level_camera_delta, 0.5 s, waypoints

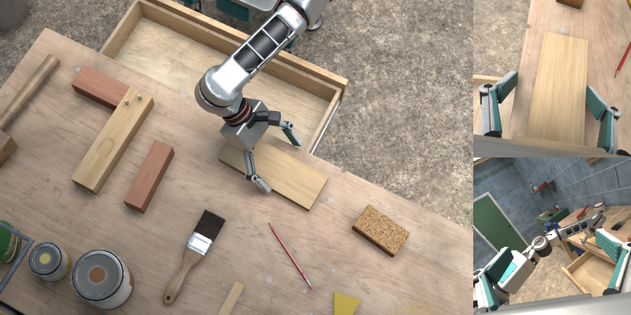R -155 1010 1032, 61 7 -79, -77 28 -57, 144. L 68 1406 514, 51 79 -34, -55 0 -83, 121. Camera 2305, -2 93 35, 100 2 0

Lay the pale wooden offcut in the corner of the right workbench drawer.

R500500500500500500501 L499495520501489500499
